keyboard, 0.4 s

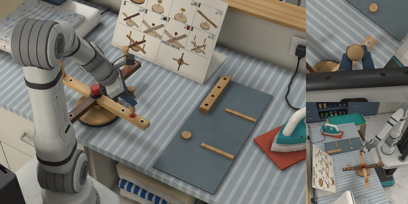R -90 1109 1135, 49 87 11, 22 0 -97, 17. Camera 1261, -1 70 71, 100 2 0

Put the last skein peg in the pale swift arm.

> f8 s1 x17
